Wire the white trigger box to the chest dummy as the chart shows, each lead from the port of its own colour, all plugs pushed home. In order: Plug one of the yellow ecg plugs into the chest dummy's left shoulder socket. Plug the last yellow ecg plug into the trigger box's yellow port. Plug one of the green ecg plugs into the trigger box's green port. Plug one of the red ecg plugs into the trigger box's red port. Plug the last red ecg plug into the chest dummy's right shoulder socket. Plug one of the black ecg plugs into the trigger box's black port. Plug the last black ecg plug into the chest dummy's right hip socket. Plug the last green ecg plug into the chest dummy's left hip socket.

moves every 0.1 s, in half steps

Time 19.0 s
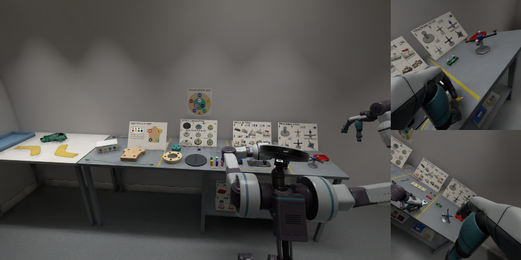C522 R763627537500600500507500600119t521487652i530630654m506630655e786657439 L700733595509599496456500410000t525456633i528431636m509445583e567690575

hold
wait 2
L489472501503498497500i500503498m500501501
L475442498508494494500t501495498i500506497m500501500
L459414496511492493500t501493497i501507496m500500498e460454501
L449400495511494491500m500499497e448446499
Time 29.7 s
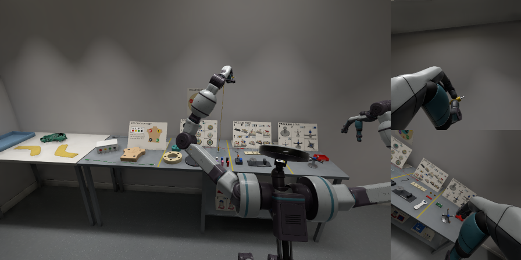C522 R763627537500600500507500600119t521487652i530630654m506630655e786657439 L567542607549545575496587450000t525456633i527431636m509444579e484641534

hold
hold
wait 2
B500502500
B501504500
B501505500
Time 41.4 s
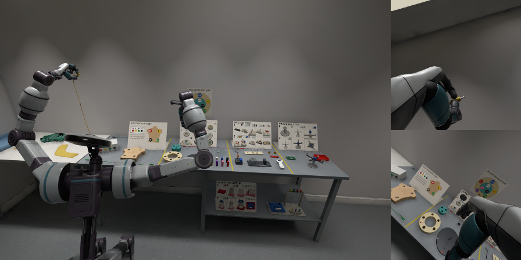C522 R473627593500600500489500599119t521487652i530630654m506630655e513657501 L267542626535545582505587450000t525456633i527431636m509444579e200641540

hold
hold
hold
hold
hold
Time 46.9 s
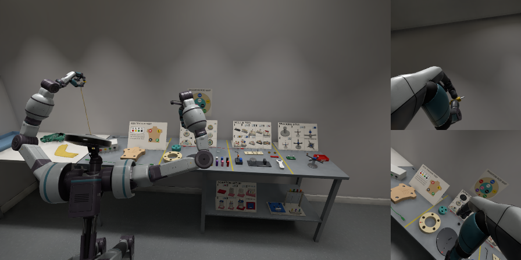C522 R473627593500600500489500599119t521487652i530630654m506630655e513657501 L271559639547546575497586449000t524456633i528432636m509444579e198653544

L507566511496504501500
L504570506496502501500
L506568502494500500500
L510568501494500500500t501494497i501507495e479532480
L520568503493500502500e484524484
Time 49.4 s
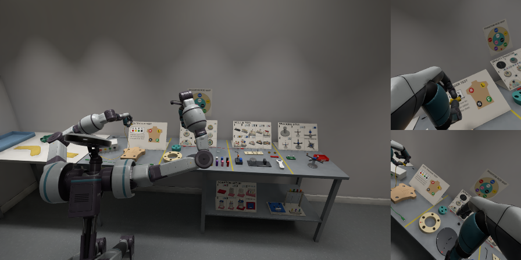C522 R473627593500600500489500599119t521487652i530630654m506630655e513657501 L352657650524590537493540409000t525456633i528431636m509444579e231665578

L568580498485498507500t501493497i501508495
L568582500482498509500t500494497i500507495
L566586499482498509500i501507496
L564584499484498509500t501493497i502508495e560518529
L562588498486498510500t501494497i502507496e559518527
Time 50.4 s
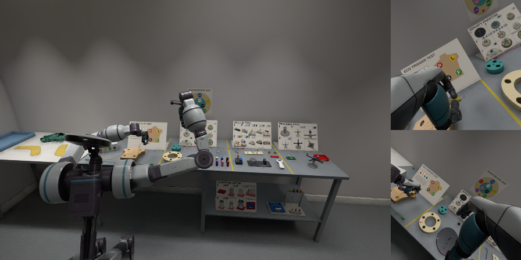C522 R473627593500600500489500599119t521487652i530630654m506630655e513657501 L385705648508599510493511401000t525456633i527431636m509444579e264676593

L546586497489500507500e553534512
L537582496490498505500t501493497i502508496e544534509
L531584496492500506500t501494497i502507496e538536507
L525582496494500504500t501493497e526538505
L516580497494500504500i501507496e518538502
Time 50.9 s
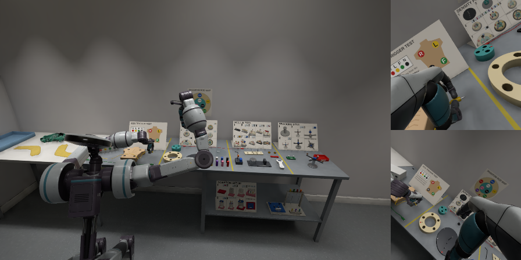C522 R473627593500600500489500599119t521487652i530630654m506630655e513657501 L393728647503600502493502400000t525456633i528431636m509444579e275686596

L510568497t500494498e515536501
L505550498497500501500e506524500
L503536499
L500530500
L500526500
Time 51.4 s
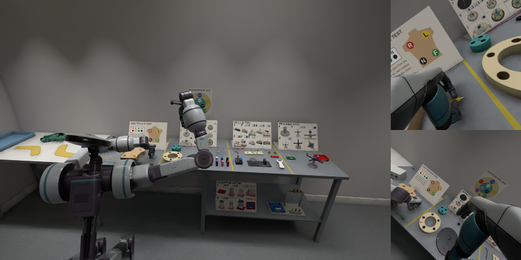C522 R473627593500600500489500599119t521487652i530630654m506630655e513657501 L394740646502600500493500400000t525456633i528431636m509444579e277693596

L500524500
L500514500
Lt501493497i501508495
Lt501491496i501509494
Lt502490496i502510494
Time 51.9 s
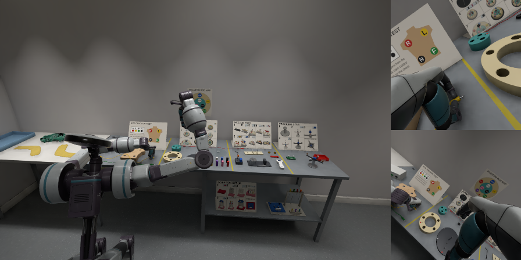C522 R473627593500600500489500599119t521487652i530630654m506630655e513657501 L394742646502600500493500400000t524456633i527431635m509444579e277695596

Lt502492496i502509495
Lt501497499i501503499
Lt500501500i499500500
Li500499500
Lt500501500i500499500
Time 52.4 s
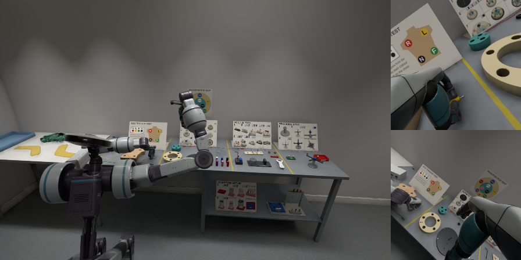C522 R473627593500600500489500599119t521487652i530630654m506630655e513657501 L394742646502600500493500400000t524457633i528430636m509444579e277695596

Lt500502500i500498500
Lt500504500i499497500
Lt500508500i498491499m500501504
Li498489499m500502509
Lt500503500i498491500m500502509
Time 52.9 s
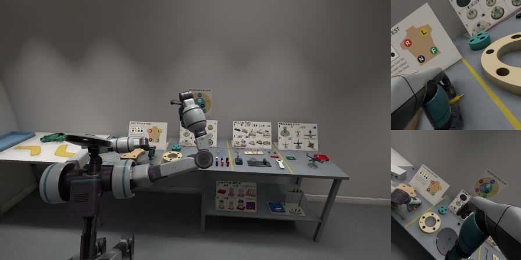C522 R473627593500600500489500599119t521487652i530630654m506630655e513657501 L394742646502600500493500400012t524465633i526420635m509446585e277695596

Lt500499500i500498500m500501508
Li500502500m500500505
Lm500500504
hold
hold
L500480500
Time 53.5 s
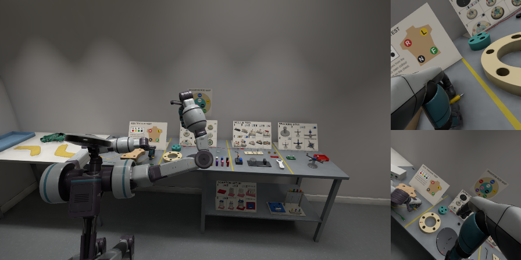C522 R473627593500600500489500599119t521487652i530630654m506630655e513657501 L394742646502600500493500400010t524463633i526420635m509446593e277695596

L496462501499500496500
L487460502500500483500e460494495
L476468502498500470500
L468474502497500461500
L463480502496500456500
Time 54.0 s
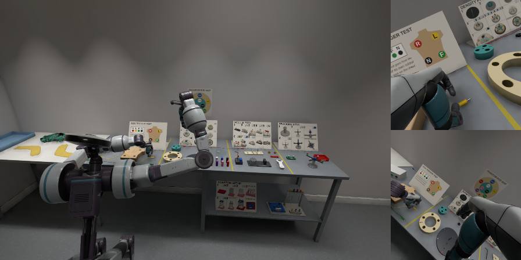C522 R473627593500600500488500599119t521487652i530630654m506630655e513658501 L391733646521598499493500400010t524463633i526420635m509446593e265697593

L466484501495500458500
L472486501495500465500
L480490502497500472500e449536476
L487494502498500480500
L492498499499500489500
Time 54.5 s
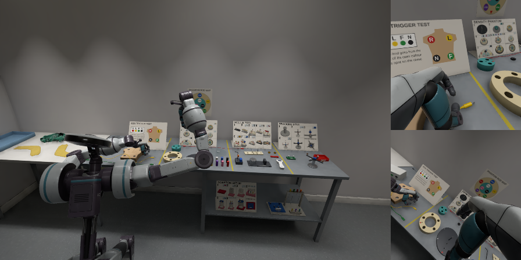C522 R473627593500600500489500599119t521487652i530630654m506630655e513658501 L385729647548588497493500400010t524463633i526420635m509446593e249709586

L498500499
hold
hold
hold
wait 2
L518514498500496500500
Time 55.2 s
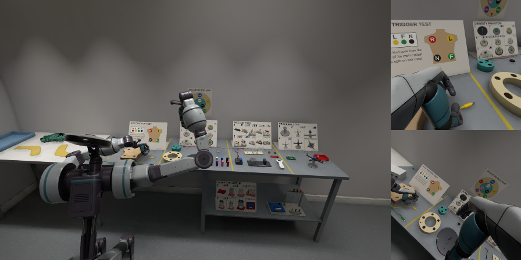C522 R473627593500600500489500599119t521487652i530630654m506630655e513657501 L385729647550587497493500400010t524463633i526420635m509446593e248710586

L534530495500492500500
L540538495500490500500
L535536497500490500500
L524530498
L513526498e511510499
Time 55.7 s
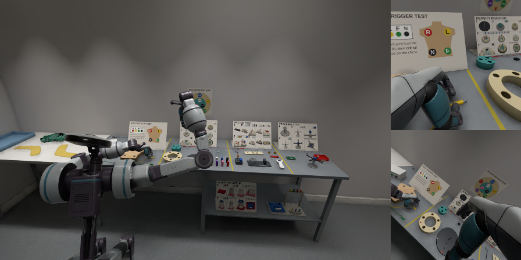C522 R473627593500600500489500599119t521487652i530630654m506630655e513657501 L393737646550587500500500400010t524463633i526420635m509446593e257715587

L507524498e503508499
L505522498e501510498
L503516499
hold
hold
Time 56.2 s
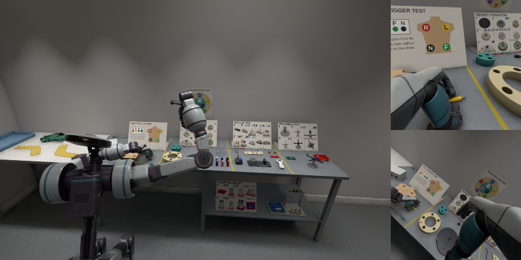C522 R473627593500600500489500599119t521487652i530630654m506630655e513657501 L394742646550587500500500400010t524463633i526420635m509446593e257717587

Li500500501
hold
L500504500
L500506500
hold
L500506500500498500500t500500501
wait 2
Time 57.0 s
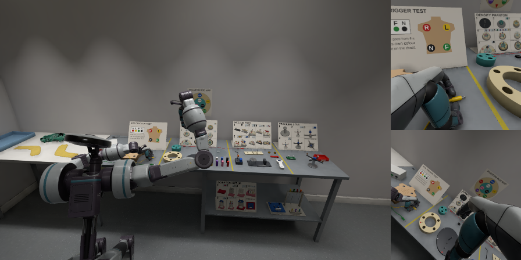C522 R473627593500600500489500599119t521487652i530630654m506630655e513657501 L394742646550587501501500400009t525463633i526420635m509446593e257717587

Lt500499501i500502500
Lt500496501i501505500
hold
Lt499497500i500505500
Lt499497500i500505500
Li500505500
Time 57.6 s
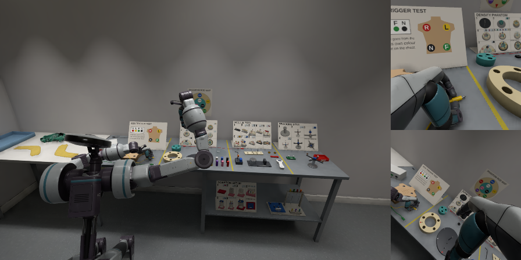C522 R473627593500600500489500599119t521487652i530630654m506630655e513657501 L394742645550587500501500400002t525459633i527427636m509446593e257717587

Lt499497500i501505500
Lt499496500i500501500
Lt499499499i500501498
Lt500498498i501503497m500500497
Lt500496498i501506497m500501496
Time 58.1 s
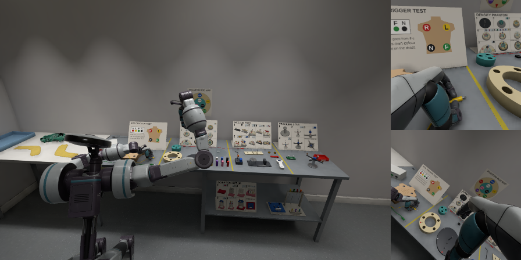C522 R473627593500600500489500599119t521487652i530630654m506630655e513657501 L394742646550587501501500400000t525458632i527430635m509446592e257717587

L499500502i501505498m500500496
L499492502m500500496
L500484500i501504499m500500496
L500478500t500498500i500502500m500500496
L500474500m500500496
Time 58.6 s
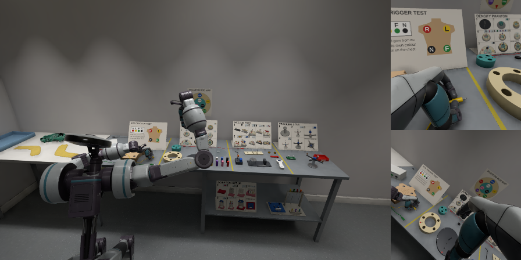C522 R473627593500600500489500599119t521487652i530630654m506630655e513657501 L394739646550587501501500400000t524457633i528431635m509446585e257716587

L500470500m500499498
L500470500t500497499i500503499e502480505
L500474500e501480504
L500484500e497486503
hold
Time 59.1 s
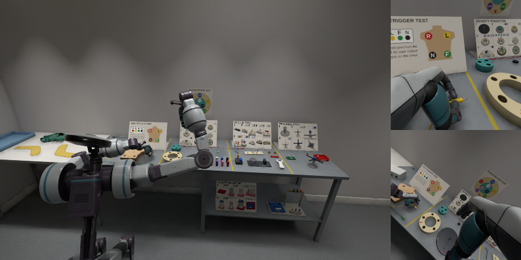C522 R473627593500600500489500599119t521487652i530630654m506630655e513657501 L394732646550587501501500400000t524457633i527431636m509446583e258712589

hold
hold
L497474503502502505500t501495498i501505497
L494444506505506510500t501493497i501507496m500499499
L490418509509510516500t501492497m500499498e506426515
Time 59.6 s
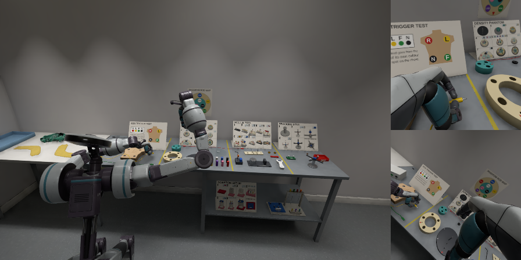C522 R473627593500600500489500599119t521487652i530630654m506630655e513657501 L393727646547588501499502400000t524457633i527431636m509445583e258708590

L483410513513512524500t501493497m500499497e506410515
L480414514516512529500t501492497i501508496e511412512
L480432514515514531500t501493497i501507496m500500498e512420508
L480450516515514531500e507428505
L480460516517514529500
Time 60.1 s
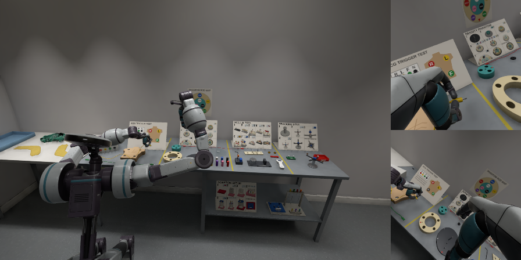C522 R473627593500600500489500599119t521487652i530630654m506630655e513657501 L387708650524597509485513402000t525457633i527431636m509444579e260686592

L480470514517514529500
L480476514517514531500
L480484514517514531500
L480488514517514529500
L478494514516514529500e501458496
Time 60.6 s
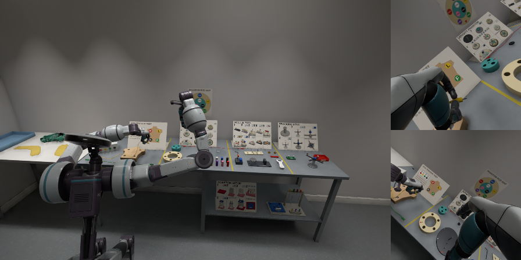C522 R473627593500600500489500599119t521487652i530630654m506630655e513657501 L381702655498597524467522408000t525457633i527431636m509444579e261674592

L479496512515514531500
L479498512517514531500
L481502512517514529500
L478504514516514529500
L478506516516514529500
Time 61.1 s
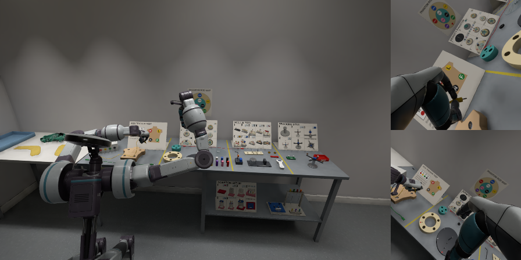C522 R473627593500600500489500599119t521487652i530630654m506630655e513657501 L374701659476589539449523417000t525457633i527431636m509444579e260666591

L478508514517514531500
L479510512517514531500e496476494
L479512512517514529500e494476494
L476516513516514529500
L476520513516514529500
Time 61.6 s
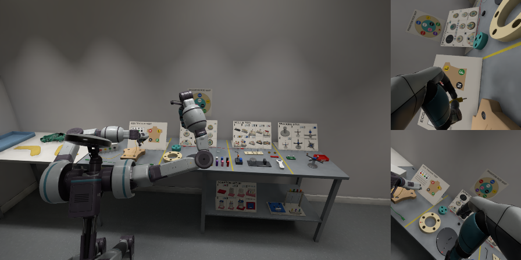C522 R473627593500600500489500599119t521487652i530630654m506630655e513657501 L367704663459572556433518428000t525457633i527431636m509444579e259660590

L476522513516514529500
L476530513516514529500
L479534512514514526500
L484534509512510521500e498500499
L489528507507506515500
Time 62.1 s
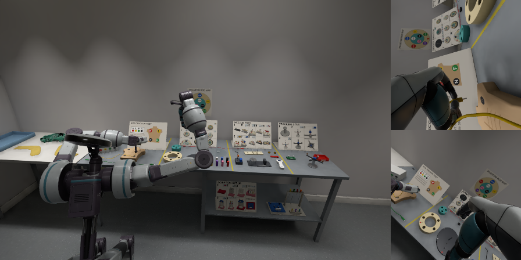C522 R473627593500600500489500599119t521487652i530630654m506630655e513657501 L361711667451552570421509439000t525457633i527431636m509444579e257660589

L495516502504504508500
hold
L500500500
hold
hold
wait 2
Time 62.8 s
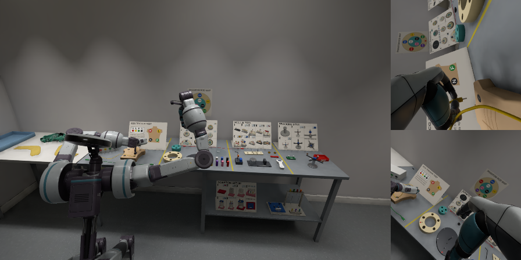C522 R473627593500600500489500599119t521487652i530630654m506630655e513657501 L360713668451550572420507440000t525457633i527431636m509444579e257660589

L496518501501500504500
L494536500502500507500
L496540501e507512505
L497530501e503512503
L498514499499500502500
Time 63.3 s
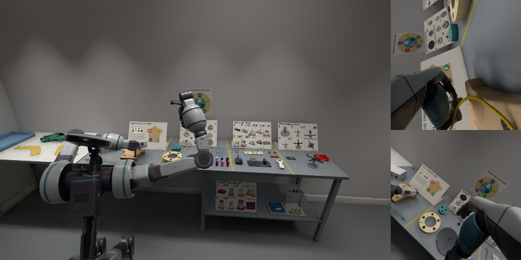C522 R473627593500600500489500599119t521487652i530630654m506630655e513657501 L359721668449547572420505440000t525457633i527431636m509444579e258663590

L498506499
hold
hold
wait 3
L500500500501500498500
L500504500503500499500
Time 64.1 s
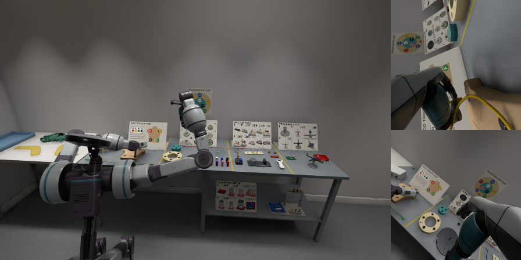C522 R473627593500600500489500599119t521487652i530630654m506630655e513657501 L359721668449547572420505440000t525457633i527431636m509444579e258664590

L500508500503500499500
L502510501
L500510500
L500508500
L500506500t501492497i502509496
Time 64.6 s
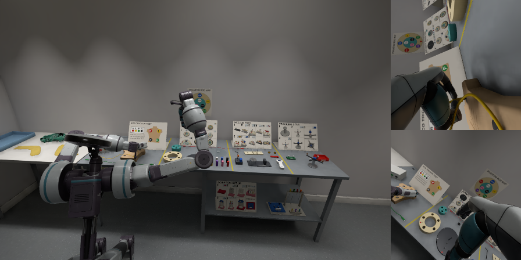C522 R473627593500600500489500599119t521487652i530630654m506630655e513657501 L359723668449547572420506440000t524456633i527431636m509444579e258666590

Lt501493497i502508496
Lt501491496i502509495
Lt501489495i502511494
Lt501488495i502512493
Lt502486494i502514492
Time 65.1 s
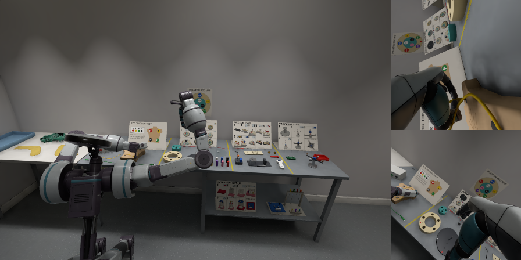C522 R473627593500600500489500599119t521487652i530630654m506630655e513657501 L359723668449547572420506440000t524456633i529431636m509444579e258666590

Lt502485493i502516491
Lt502484492i502517490
L500502500t502486493i502515491m500500499
L499506502t502490495i502511493m500499498
L500514500i500511494
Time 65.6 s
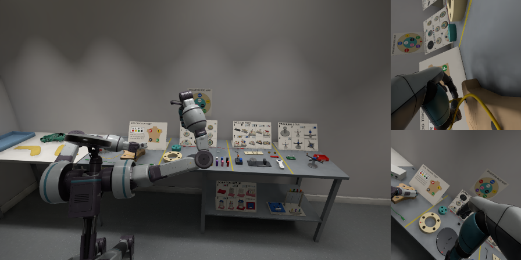C522 R473627593500600500489500599119t521487652i530630654m506630655e513657501 L359723668449547572420506440000t524456634i530431637m509444578e258666590

L498518499t502489495i500512493
L499516502t503487494i503514492m500500501
L499518502t503486493i503515491e504504501
L500522500t504485492i500516489e504502501
Lt505484492i498516489e504504501
